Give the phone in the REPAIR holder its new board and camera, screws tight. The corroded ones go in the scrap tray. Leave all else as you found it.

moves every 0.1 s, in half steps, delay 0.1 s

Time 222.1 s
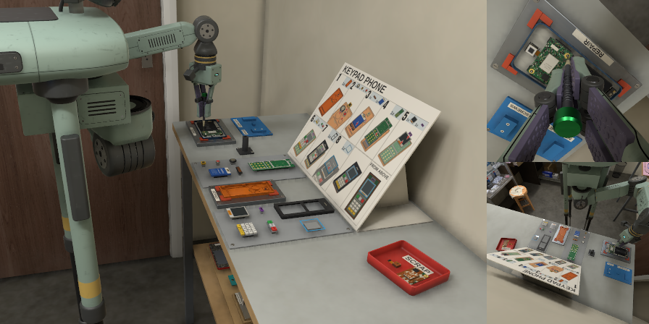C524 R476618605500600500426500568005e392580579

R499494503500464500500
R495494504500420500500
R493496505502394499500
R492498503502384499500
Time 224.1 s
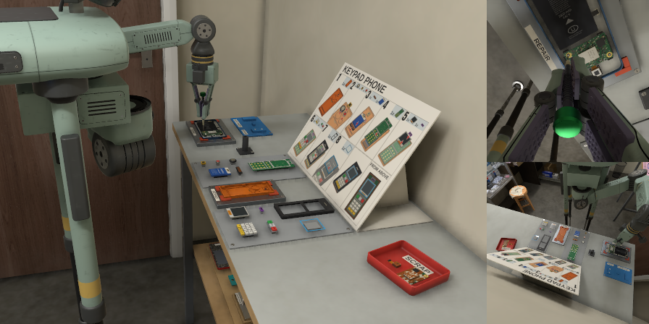C524 R474617602500600500600500501005e390573575

R508500504500386500500e508498504
R506500504500402500500e506506506
R505502502500428500500
R503502501500460500500
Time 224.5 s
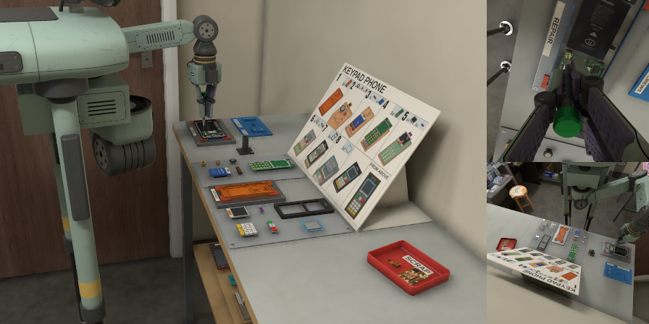C524 R476617602500600500572500570005e391573575

R500502500
hold
hold
hold
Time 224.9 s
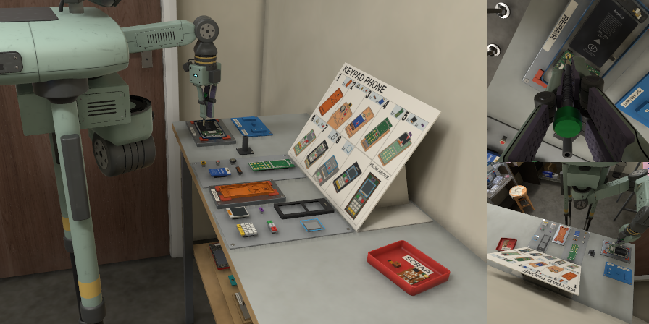C524 R476618602500600500564500577005e391572575

hold
R501500502499500498500
R499500503
hold
R500498500498500501500
R500500500
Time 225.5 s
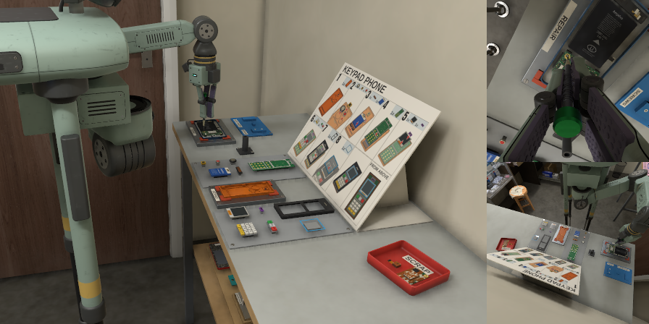C524 R476618603501600499564500577005e391572575

hold
R500500500
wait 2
R500502500
R500504500500504500500
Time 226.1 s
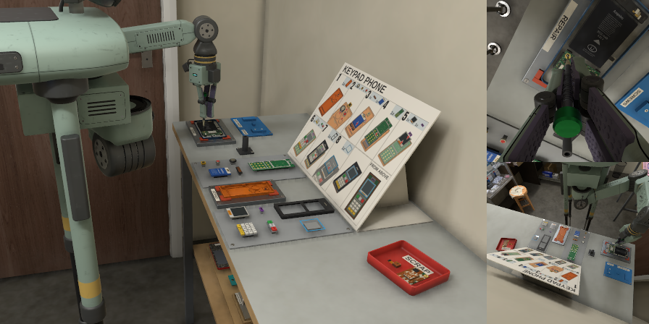C524 R476618603501600499564501577005e391572575

R499506498503524501500
R499506496503550501500e498526511
R495506498503582501500
R493506498500608500500e496538514
